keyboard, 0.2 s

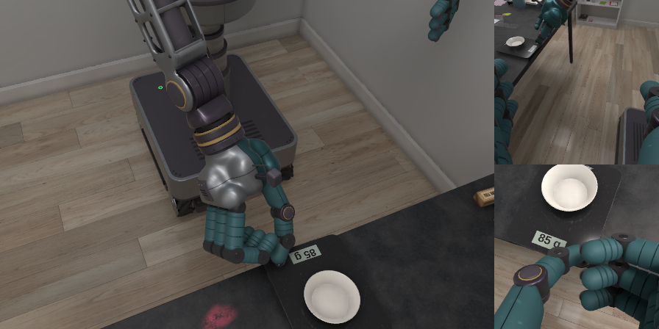R 76 777 437, 43 77 -46, -74 1 -67, 0, tips 0 1 232, 37 18 173, 0 18 173, -37 18 173. L 344 540 948, -70 40 -59, -64 0 77, 202, tips 0 120 232, 37 -117 234, 0 -117 234, -37 -117 234. Camera 823, 2 77 64, 100 -3 0

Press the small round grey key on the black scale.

R> f4
